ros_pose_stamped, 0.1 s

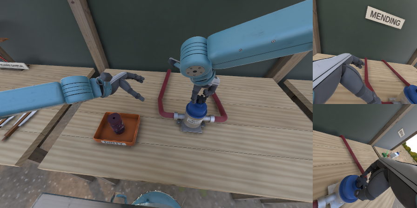R 486 -131 193, 0 0 -100, 56 -83 0, 33, tips 15 14 124, 15 80 125, 6 43 73. L 505 109 202, 17 -80 -57, -98 -20 -1, 96, tips 15 12 123, 21 -106 124, 4 -106 126. Base. Camera 152 9 522, 65 7 -76, 11 -99 0
right_pose: {position: {x: 0.4858, y: -0.1308, z: 0.1929}, orientation: {x: 0.957, y: 0.291, z: 0.000, w: 0.002}}
right_gripper: {position: 0.0326}
right_thumb: {thumb_x: 0.0149, thumb_y: 0.0138, thumb_z: 0.1241}
right_index: {index_x: 0.0152, index_y: 0.0797, index_z: 0.1254}
right_middle: {middle_x: 0.0063, middle_y: 0.0431, middle_z: 0.0733}
left_pose: {position: {x: 0.5055, y: 0.1090, z: 0.2021}, orientation: {x: 0.686, y: -0.562, z: 0.360, w: 0.290}}
left_gripper: {position: 0.0960}
left_thumb: {thumb_x: 0.0149, thumb_y: 0.0121, thumb_z: 0.1227}
left_index: {index_x: 0.0214, index_y: -0.1058, index_z: 0.1241}
left_middle: {middle_x: 0.0036, middle_y: -0.1058, middle_z: 0.1258}
base: {forward: 0.0000, left: 0.0000, turn_left: 0.000}

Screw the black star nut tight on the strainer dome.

right_pose: {position: {x: 0.4860, y: -0.1306, z: 0.1930}, orientation: {x: 0.858, y: 0.513, z: 0.001, w: 0.002}}
right_gripper: {position: 0.0323}
right_thumb: {thumb_x: 0.0150, thumb_y: 0.0140, thumb_z: 0.1242}
right_index: {index_x: 0.0152, index_y: 0.0795, index_z: 0.1254}
right_middle: {middle_x: 0.0063, middle_y: 0.0432, middle_z: 0.0737}
left_pose: {position: {x: 0.5054, y: 0.1090, z: 0.2024}, orientation: {x: 0.687, y: -0.562, z: 0.360, w: 0.289}}
left_thumb: {thumb_x: 0.0149, thumb_y: 0.0126, thumb_z: 0.1235}
left_index: {index_x: 0.0213, index_y: -0.1059, index_z: 0.1247}
left_middle: {middle_x: 0.0037, middle_y: -0.1053, middle_z: 0.1258}
base: {forward: -0.0001, left: 0.0001, turn_left: 0.000}
